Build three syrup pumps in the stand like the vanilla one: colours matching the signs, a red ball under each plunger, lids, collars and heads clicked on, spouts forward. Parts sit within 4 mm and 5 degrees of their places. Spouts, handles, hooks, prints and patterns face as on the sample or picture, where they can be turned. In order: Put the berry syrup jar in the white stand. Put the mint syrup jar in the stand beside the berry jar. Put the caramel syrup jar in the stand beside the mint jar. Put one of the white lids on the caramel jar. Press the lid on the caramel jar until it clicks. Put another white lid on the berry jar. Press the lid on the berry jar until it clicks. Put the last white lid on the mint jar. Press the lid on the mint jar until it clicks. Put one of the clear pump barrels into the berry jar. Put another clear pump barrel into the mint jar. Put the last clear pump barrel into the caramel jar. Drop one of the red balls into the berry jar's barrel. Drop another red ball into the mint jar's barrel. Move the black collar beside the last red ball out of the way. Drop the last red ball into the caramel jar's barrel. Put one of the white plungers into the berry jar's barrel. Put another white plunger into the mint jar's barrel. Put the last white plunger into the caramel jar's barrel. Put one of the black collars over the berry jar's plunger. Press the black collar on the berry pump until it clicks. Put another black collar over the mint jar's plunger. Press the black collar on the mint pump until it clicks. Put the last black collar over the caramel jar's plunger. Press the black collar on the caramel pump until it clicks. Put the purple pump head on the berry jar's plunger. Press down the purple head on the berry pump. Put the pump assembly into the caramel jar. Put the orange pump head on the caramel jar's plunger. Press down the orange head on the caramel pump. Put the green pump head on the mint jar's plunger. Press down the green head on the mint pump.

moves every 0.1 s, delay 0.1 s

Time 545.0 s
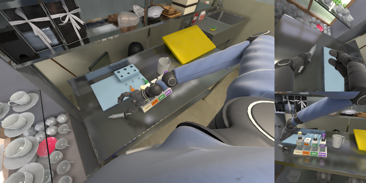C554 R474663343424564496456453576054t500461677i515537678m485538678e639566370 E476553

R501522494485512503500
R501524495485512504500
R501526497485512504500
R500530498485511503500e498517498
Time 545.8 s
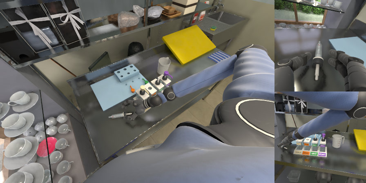C554 R475684341418557495483484597054t500461677i515537678m485538678e638580367 E476553

hold
hold
R499499499
hold
hold
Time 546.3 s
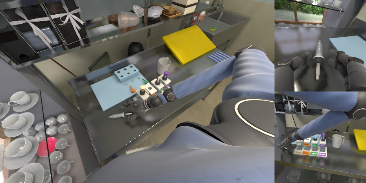C554 R475685341418557496484484597054t500461677i515537678m485538678e638581368 E476553

R499503498
R499508498
R499513499
R500515500
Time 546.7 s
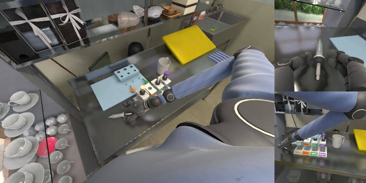C554 R475687341418557495484484597054t500461677i515537678m485538678e637582368 E476553

R500513500
R500510499
R499508499
R499507499
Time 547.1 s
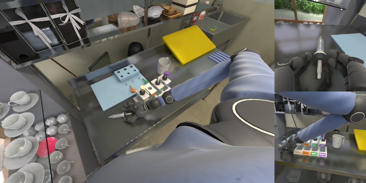C554 R475693341418557495484484597054t500461677i515537678m485538678e636585368 E476553

hold
hold
hold
Rt500505500i500495500m500495500
hold
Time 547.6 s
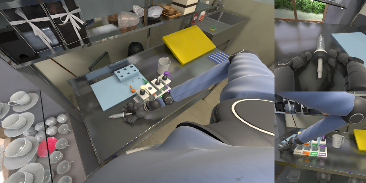C554 R475695341418557496484484597054t500461677i515537678m485538678e635587368 E476553

Rt500505500i500495500m500495500
Rt500505500i500495500m500495500
Rt500505500i500495500m500495500
Rt500505500i500495500m500495500
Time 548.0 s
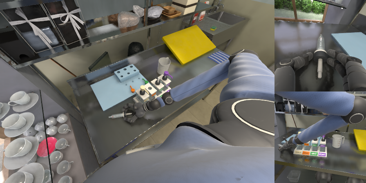C554 R475695341418557496484484597043t500466677i515532678m485532678e635587368 E476553

Rt500505500i500495500m500495500
Rt500501500i500499500m500500501
Rt500503499i500498499m500498499
Rt500506498i500496499m500496499
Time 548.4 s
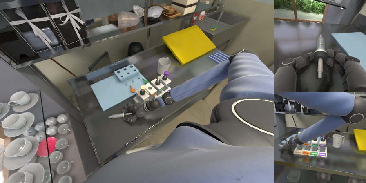C554 R475695341418557496484484597037t500470677i515528679m485529678e635587368 E476553

Rt500509497i500494498m500494498
hold
Ri500493498m500494498
hold
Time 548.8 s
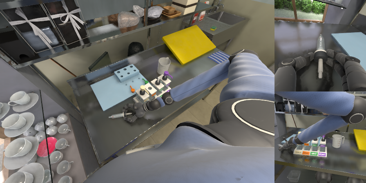C554 R475695341418557496484484597035t500471676i515528678m485528678e635587368 E476553

hold
R500497499t500510497i500492498m500492498
R500494499t500511497
R499487499i500491498
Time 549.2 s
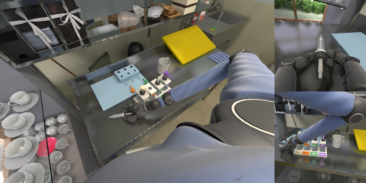C554 R475695341418557496484484597035t500471676i515528678m485528678e635586368 E476553

R499480499e507487499
R500474499e507483499
R500470499
R499469498
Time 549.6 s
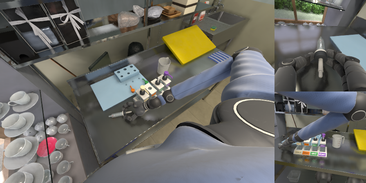C554 R475687342418557496484484597034t500471676i515527678m485528678e637582368 E476553

R499470498
R499478499
R499486499
R499493499
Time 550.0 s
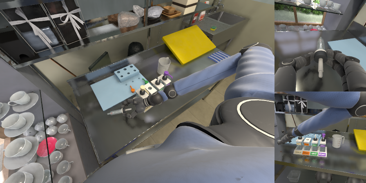C554 R475676342418557496484484597034t500471676i515527678m485528678e641577367 E476553

hold
hold
hold
R499498498
hold
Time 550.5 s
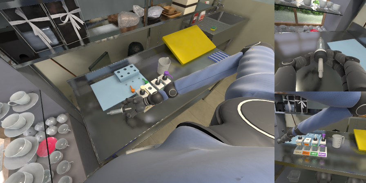C554 R475675342418557496484484597034t500471676i515527678m485528678e641576366 E476553

hold
hold
R500492499
R500483499
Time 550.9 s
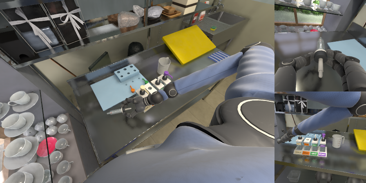C554 R475675341418557496484484597034t500471676i515527678m485528678e641576366 E476553

R500470500e509482495
R499461502501499500500
R498459507506495499500
R498465512511492498500
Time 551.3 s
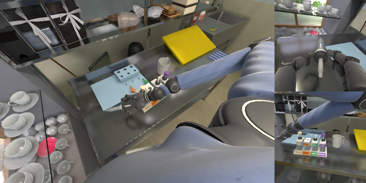C554 R475662342418557495483483597034t500471676i515527678m485528678e644570365 E476553

R498471516514489497500
R498477516515488497500
R498481515515488497500
R498483515515488497500e499483503
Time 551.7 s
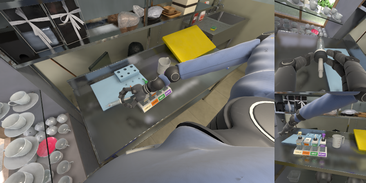C554 R474651349421561495467465588034t500471676i515527678m485528678e645562365 E476553

R498483516515488497500e496482504
R498485516515488497500
R498486517515488497500
R498486517515488497500
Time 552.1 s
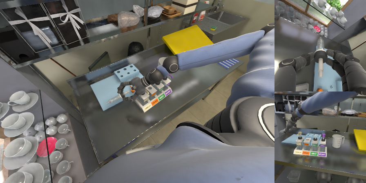C554 R474645356424565495452449571034t500471676i515527678m485528678e643555368 E476553

R498486517514487497500
R498486517514487497500
R498486517514487497500
R498487517514487496500
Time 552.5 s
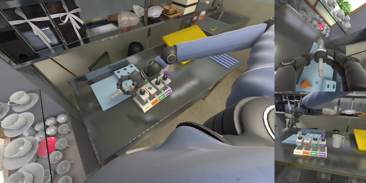C554 R474640364428569495438439549034t500471676i515527678m485528678e641551370 E476553

R499487517514487496500
R500486518513486497500
R501486517513486497500e496485502
R502486516513486497500
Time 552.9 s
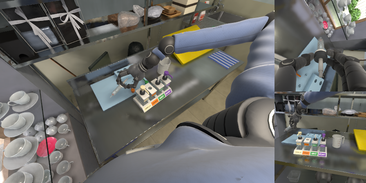C554 R474635372432573494428434523034t500471676i515527678m485528678e638546372 E476553

R503487516513486497500
R505488516512486497500
R506488517512486497500
R507488517512485497500
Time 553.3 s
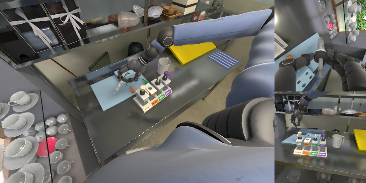C554 R476631379436576494424435496034t500471676i515527678m485528678e637541373 E476553

R508488515513485497500
R510488515512485497500
R511489514512485497500
R512490513511485497500e502489496
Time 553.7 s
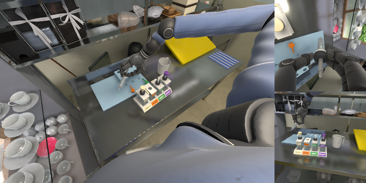C554 R480627386440580494426441468034t500471676i515527678m485528678e637537372 E476553

R514491513511485496500
R514490512511485496500
R515491511511484497500
R516492511511484497500
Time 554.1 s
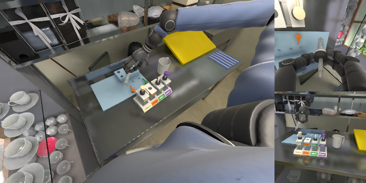C554 R486623392444583494433451443034t500471676i515527678m485528678e638533371 E476553

R517493510510484497500
R517493508510484497500
R518494508510484497500
R518494508510484496500
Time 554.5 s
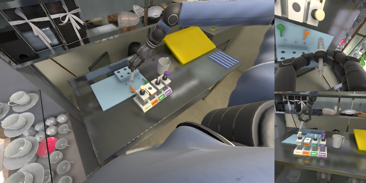C554 R493621397448585494448463423034t500471676i515527678m485528678e640531368 E476553

R518493508510483496500e504493495
R518493507509483497500e504493494
R519494508509483497500
R519495507509483497500
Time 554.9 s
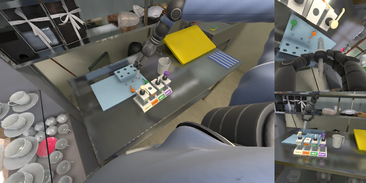C554 R501619401453588494467477408034t500471676i515527678m485528678e642529366 E476553

R519494505509483496500
R520495503508483496500
R521497499508483497500
R523500493508483497500
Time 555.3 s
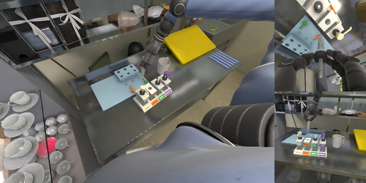C554 R510618404458591494491489401034t500471676i515527678m485528678e644528364 E476553

R524503483507485497500e516505485
R524507474505488497500e519507482
R521510469503493498500e521512480
R516511468e518513481
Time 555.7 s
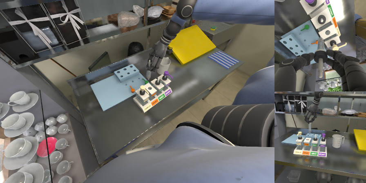C554 R520620397462593495510499401034t500471676i515527678m485528678e651529358 E476553

R510508474
R505504484
R501501492
hold
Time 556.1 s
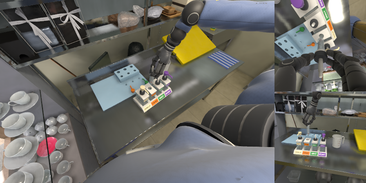C554 R524624388463593495511499401034t500471676i515527678m485528678e656533352 E476553

hold
hold
hold
hold
R499503498
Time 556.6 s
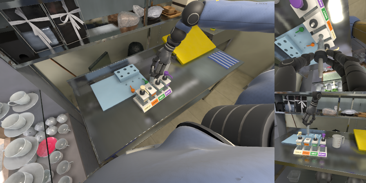C554 R525624388463593495511499401034t500471676i515527678m485528678e657534352 E476553

R499507498
R499510498500500501500
R499510498500500502500i500490497
R500511498
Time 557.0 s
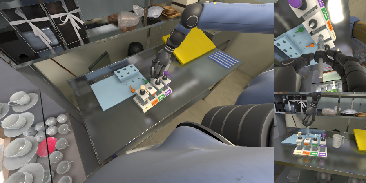C554 R524627388462593494512499401034t500471676i515527678m485528678e657535352 E476553

R500511498500500501500
R499511498500500501500
R498511498500500501500
R499512498500500501500
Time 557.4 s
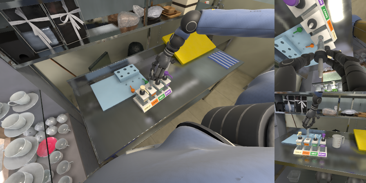C554 R524632388461592494512499401034t500471676i515527678m485528678e657537352 E476553

R499512498
R500511498501500501500
R499511498
R499511498
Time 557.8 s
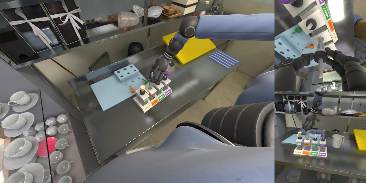C554 R524637387460591494512498401034t500471676i515527678m485528678e658539352 E476553

R499511499
R500513499
R499515499e499503501
R499518499e498503502
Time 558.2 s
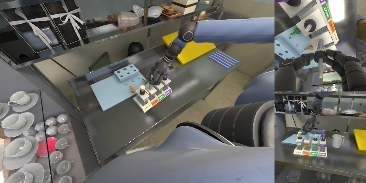C554 R524643387459591494512499401034t500471676i515527678m485528678e657541352 E476553

R500520499e498504502
R500521499e498505502
R500521498
R500520498
